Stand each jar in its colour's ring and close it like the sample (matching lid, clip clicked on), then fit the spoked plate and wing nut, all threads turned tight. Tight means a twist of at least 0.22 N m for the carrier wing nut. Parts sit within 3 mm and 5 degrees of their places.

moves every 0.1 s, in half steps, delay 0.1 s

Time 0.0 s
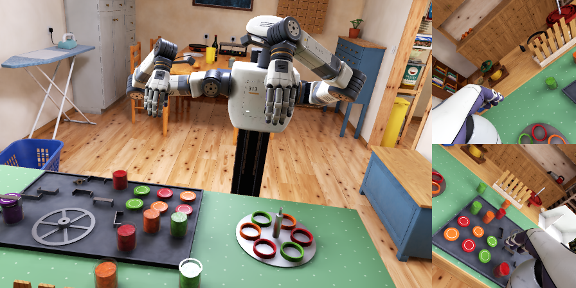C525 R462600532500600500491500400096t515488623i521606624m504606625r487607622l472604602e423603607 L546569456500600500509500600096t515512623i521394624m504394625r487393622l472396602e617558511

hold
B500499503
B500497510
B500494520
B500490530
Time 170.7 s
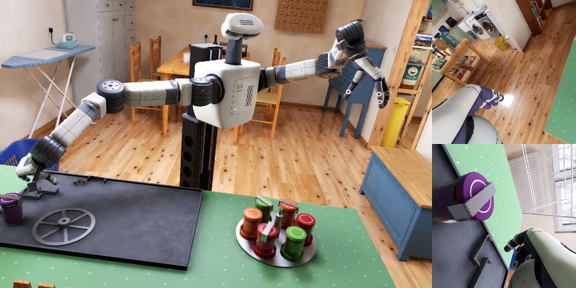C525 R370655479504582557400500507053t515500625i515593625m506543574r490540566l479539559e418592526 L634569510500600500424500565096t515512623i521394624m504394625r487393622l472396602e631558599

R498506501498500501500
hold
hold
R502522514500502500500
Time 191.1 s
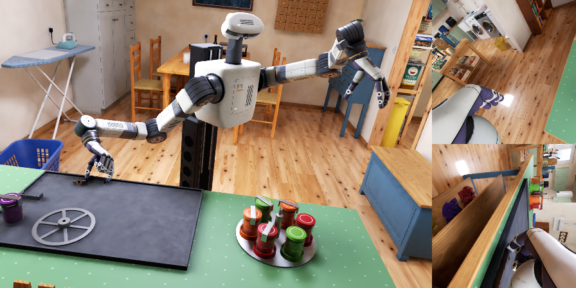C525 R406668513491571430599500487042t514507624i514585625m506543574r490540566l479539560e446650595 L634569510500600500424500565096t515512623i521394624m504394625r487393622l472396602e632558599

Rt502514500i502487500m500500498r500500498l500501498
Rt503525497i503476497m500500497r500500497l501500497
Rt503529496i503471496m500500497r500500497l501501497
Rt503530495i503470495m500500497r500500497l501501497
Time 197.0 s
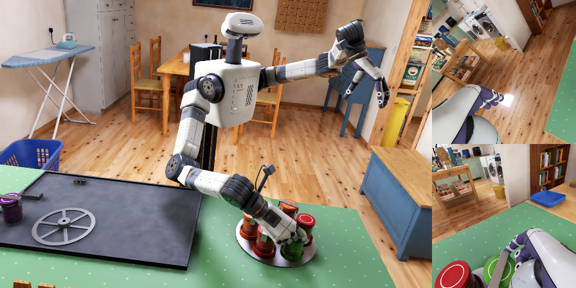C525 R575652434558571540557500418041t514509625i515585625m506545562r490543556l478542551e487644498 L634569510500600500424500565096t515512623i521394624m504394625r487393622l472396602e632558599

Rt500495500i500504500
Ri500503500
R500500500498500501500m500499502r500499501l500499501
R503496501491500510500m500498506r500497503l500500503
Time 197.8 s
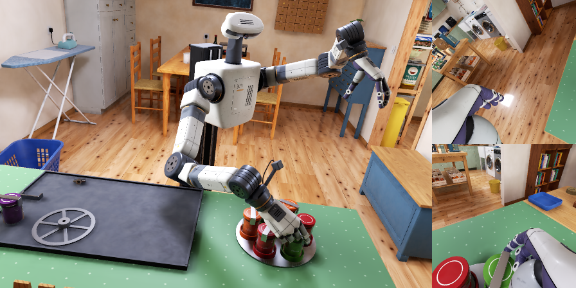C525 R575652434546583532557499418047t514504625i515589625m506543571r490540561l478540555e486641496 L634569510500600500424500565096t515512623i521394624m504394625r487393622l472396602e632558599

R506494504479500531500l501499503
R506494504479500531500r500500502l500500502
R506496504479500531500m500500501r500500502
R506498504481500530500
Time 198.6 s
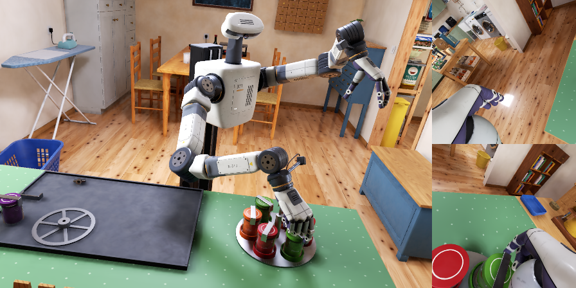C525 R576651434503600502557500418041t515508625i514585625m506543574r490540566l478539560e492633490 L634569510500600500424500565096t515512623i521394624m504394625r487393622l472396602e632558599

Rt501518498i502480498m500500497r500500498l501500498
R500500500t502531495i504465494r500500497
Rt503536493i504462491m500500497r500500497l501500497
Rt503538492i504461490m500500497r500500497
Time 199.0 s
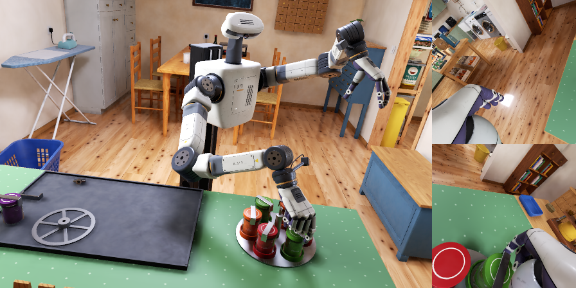C525 R576651434500600499557500418039t515509625i516583626m506543572r490540564l479539558e493633490 L634569510500600500424500565096t515512623i521394624m504394625r487393622l472396602e632558599

Rt503538491m500500497r500500497l501500497
R501502502502498499500m500500497r500500497
R501506502m500500497r500500497l500500498
R500514500m500500497r500501497l500500498
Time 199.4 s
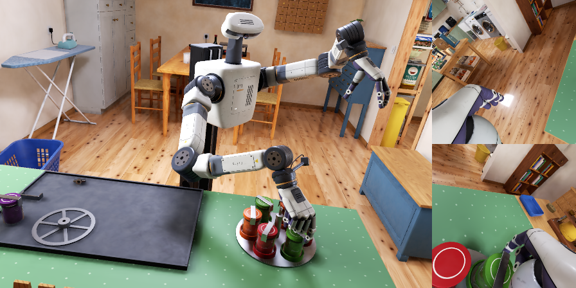C525 R576651435500600500558500418038t515510624i517583626m506543568r490540560l479539555e493633490 L634569510500600500424500565096t515512623i521394624m504394625r487393622l472396602e632558599

R500520500
R500526500t504537492m500500497r500501498l500501498
R500532500
R500538500
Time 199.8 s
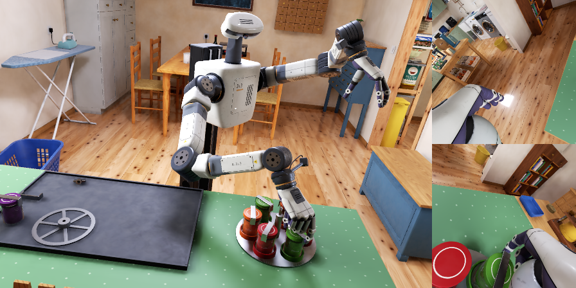C525 R576652434502600499558498418039t514510624i517583626m506543564r490541557l479540552e493634490 L634569511500600500424500565096t515512623i521394624m504394625r487393622l472396602e632558599

R501538502t503538492m500501499r499501499l500501499
R501538502
R500532500
R500520500
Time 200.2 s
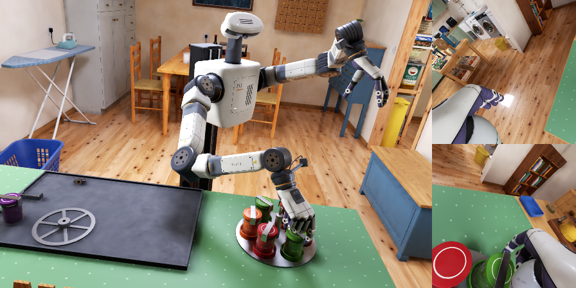C525 R576652434502600499557498418039t514510624i517583625m506544563r490542556l478541551e493634490 L634569511500600500424500565096t515512623i521394624m504394625r487393622l472396602e632558599

R500510500
R500500500
R500492500
R501486502
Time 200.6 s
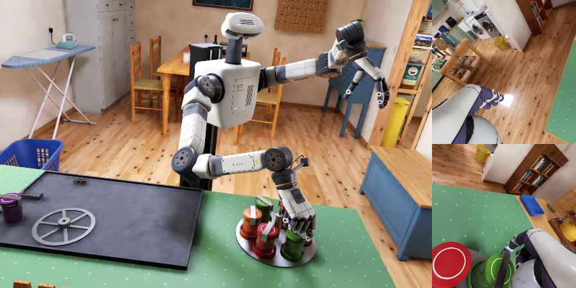C525 R576651434501600500558500418039t514510624i517583626m506544563r490542556l478541551e493633490 L634570510500600500424500565096t515512623i521394624m504394625r487393622l472396602e632558599

R499486503
R498488501
hold
R500494500
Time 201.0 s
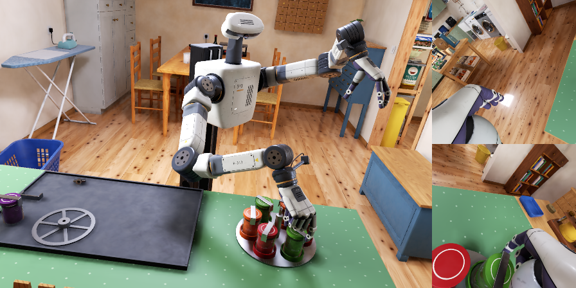C525 R576650434501600500558500418039t514510624i517583626m506544563r490542556l478541551e493633490 L634569510500600500424500565096t515512623i521394624m504394625r487393622l472396602e632558599

hold
hold
R499504503
R498508501
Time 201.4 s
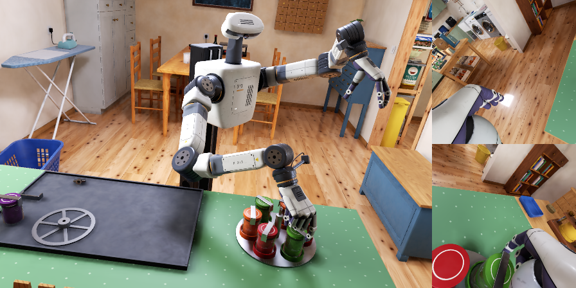C525 R576649434500600500558500418039t514510624i517583626m506544563r490542556l478541551e493633489 L634569510500600500424500565096t515512623i521394624m504394625r487393622l472396602e632558599

R500508500
R500506500t503529495i501470494m500501500r500501499l500501500
Rt501510499i500490499m500501500r500501500l500501500
Rt500499500i500501500m500499500r500499500l500499500
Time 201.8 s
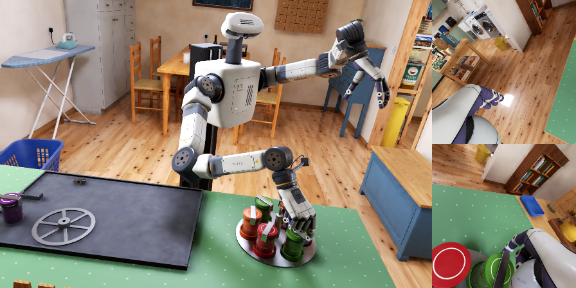C525 R576651434500600500558500418040t514509624i517584626m506545563r490543556l478542551e493633490 L634569510500600500424500565096t515512623i521394624m504394625r487393622l472396602e632558599

Rt500497500i501503500m500499500r500499500l500499500
Rt500495500i501504500
Rt501491500i499510500m500499505r500500503l500500503
Rt501494500i498506500m500500506r500499504l501499503
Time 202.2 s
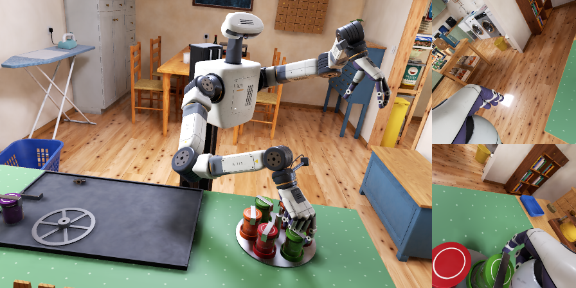C525 R576651434500600500558500418046t514505624i518588626m506544563r490541556l478541551e493633490 L634569510500600500424500565096t515512623i521394624m504394625r487393622l472396602e632558599

R500500500t501498500i498502500m500501507r500499507l501500504
R492486501t500512500i498489500m500500507r500499507l501499506
R480462504501502502500t500512500i499489500l501499505
R452452510499506503500t500511500i499490500
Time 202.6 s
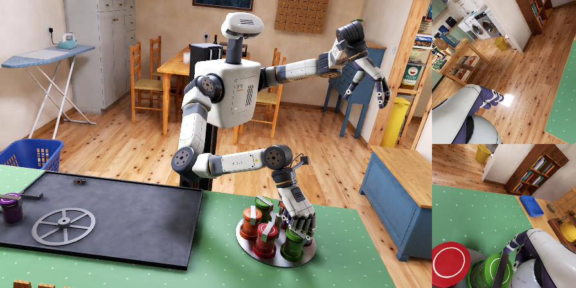C525 R575649435500600500558500418044t515507624i515587626m506543573r490540565l478540558e493633490 L634570510500600500424500565096t515512623i521394624m504394625r487393622l472396602e632558599

R420464518499508503500t500510500i500504500
R394482523499510503500t500510500
R385498523499510503500t500509500
R383506524498510505500t501503499i501488499m500500499r500500499
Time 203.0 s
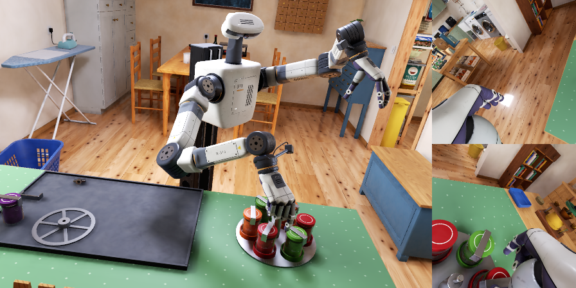C525 R555643439498600499552500414030t515521624i515589626m506543574r490540566l479539559e475630491 L634569510500600500424500565096t515512623i521394624m504394625r487393622l472396602e632558599

R384510525498510505500t500501500i500497500m500500501r500500501
R384508525500510504500t500501500i500489500m500500501r500500501
R386508525500510504500t500504499i500493499m500501500r500501500e398480550
R389508526500510504500t502518495i502479496m500500497r500500497l500500498e418504561
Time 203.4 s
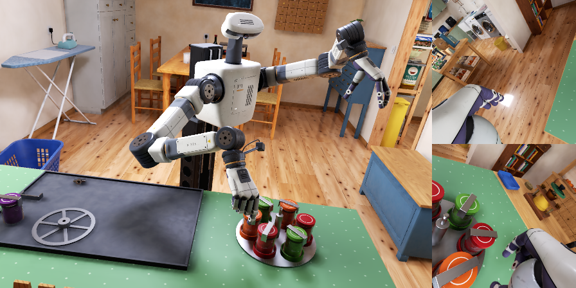C525 R534644443496600498546500411024t515522624i515579626m506543575r490540566l479539559e456626496 L634569510500600500424500565096t515512623i521394624m504394625r487393622l472396602e632558599

R389510526500510504500t500500501i500495500m500501500r500500499l500500501
R383510524498512505500t500496501m500500501r500500501l500500501
R379512523498512505500t500507498i501490498m500500499r500500499l500500499
R380512525500512504500t500496500i499500500m500500501r500500501l501500500
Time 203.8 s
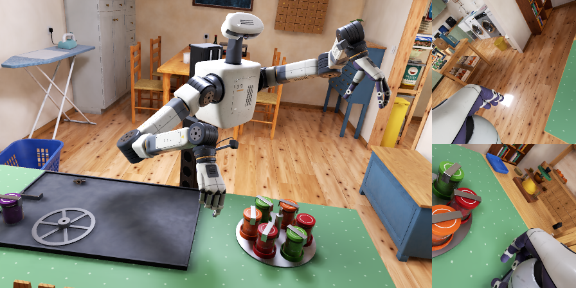C525 R510646448493600496539499408016t515526624i516570625m506544574r490540566l478539560e442630511 L634569510500600500424500565096t515512623i521394624m504394625r487393622l472396602e632558599

R382512524501512506500m500500501
R383512524501510506500t499492502l500500501
R383512524501510506500
R384510525500512504500
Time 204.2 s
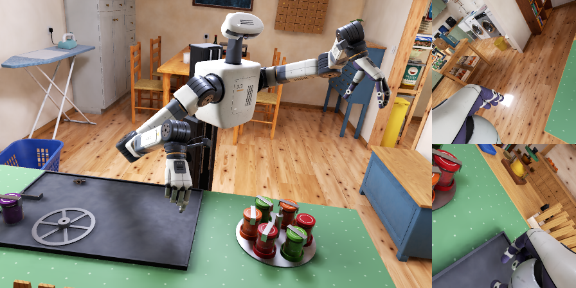C525 R483648453490599497532500405018t515523624i515570625m506544574r490540566l479539560e435641532 L634569510500600500424500565096t515512623i521394624m504394625r487393622l472396602e632558599

R384510525500512504500
R386510525498510505500
R386510525499510507500e484502566
R386510525501512506500
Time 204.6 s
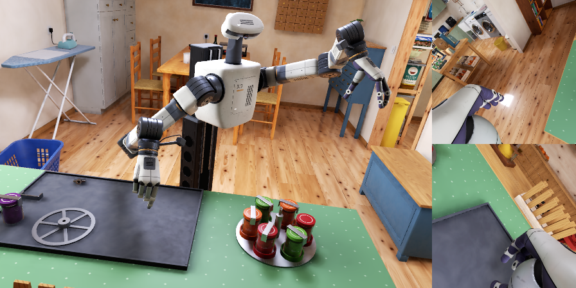C525 R462649457487599496525500403018t515523624i515570625m506544574r490540566l478539560e432644544 L634569510500600500424500565096t515512623i521394624m504394625r487393622l472396602e632558599

R383508524500512504500
R385508523500510504500
R385508523500510504500
R386510525500510504500
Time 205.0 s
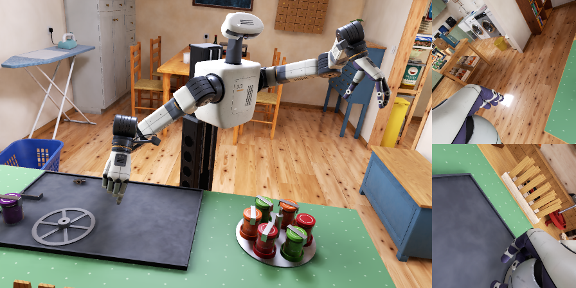C525 R435651462483599497517500401018t515523624i515570625m506544574r490540566l478539560e430643557 L634569510500600500424500565096t515512623i521394624m504394625r487393622l472396602e632558599

R384510525498512505500
R383508524498512505500
R386508525500510504500
R386508525501510506500
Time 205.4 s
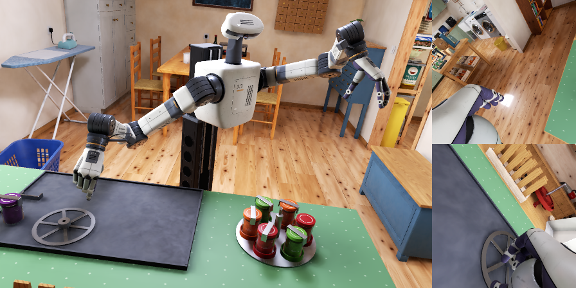C525 R414653466481598498510500400018t515523624i515570625m506544574r490540566l478539560e429642562 L634569510500600500424500565096t515512623i521394624m504394625r487393622l472396602e632558599

R385508523501512506500
R385508523500512504500
R383508524500510504500
R386508525501510506500
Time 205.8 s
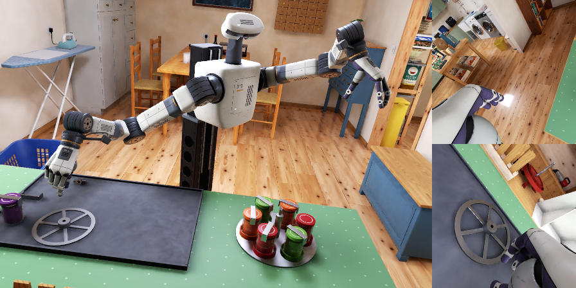C525 R390654471478598500502500400018t515523624i515570625m506544574r490540566l478539560e426639565 L634569510500600500424500565096t515512623i521394624m504394625r487393622l472396602e632558599

R390508523501510506500
R402506520500510504500
R421506515500508504500
R448504510
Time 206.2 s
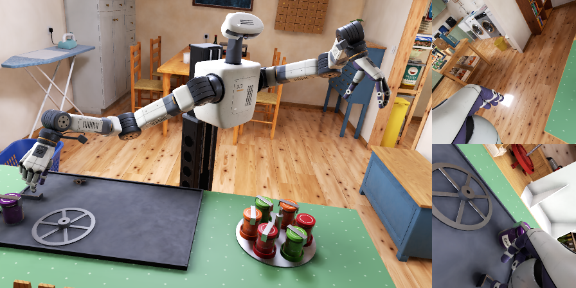C525 R368656475475597502495501400018t515523624i515570625m506544574r490540566l478539560e422634563 L634569510500600500424500565096t515512623i521394624m504394625r487393622l472396602e632558599

R476502504499502503500
hold
hold
hold
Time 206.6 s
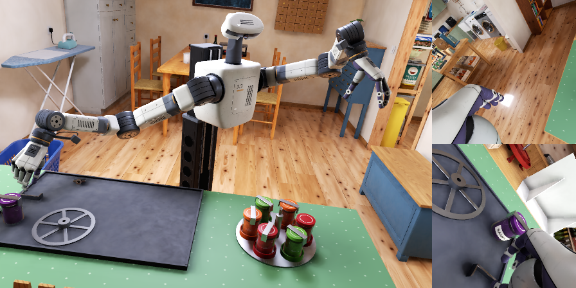C525 R363656476474597502494500400018t515523624i515570625m506544574r490540566l478539560e421632562 L634569510500600500424500565096t515512623i521394624m504394625r487393622l472396602e632558599

hold
hold
R498526501
R494550501
R489560500
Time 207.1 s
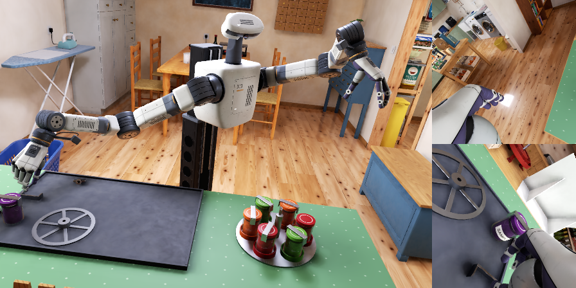C525 R363658476474597502494500400018t515523624i515570625m506544574r490540566l478539560e422633562 L634569510500600500424500565096t515512623i521394624m504394625r487393622l472396602e631558599

R489550500
R494532501
R498512501500502500500
Rt500506500i500496500
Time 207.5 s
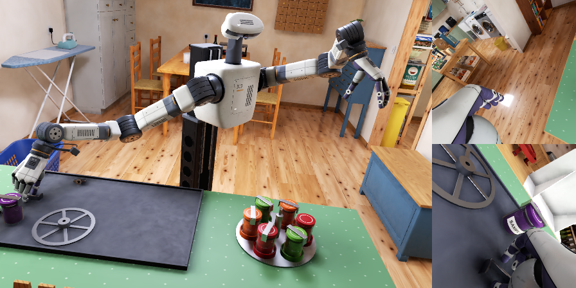C525 R362668476474597502494500400019t515523624i515570625m506544574r490540566l478539560e424636561 L634569510500600500424500565096t515512623i521394624m504394625r487393622l472396602e631558599

R498504501
hold
Rt501507500i501495500
Ri500496500
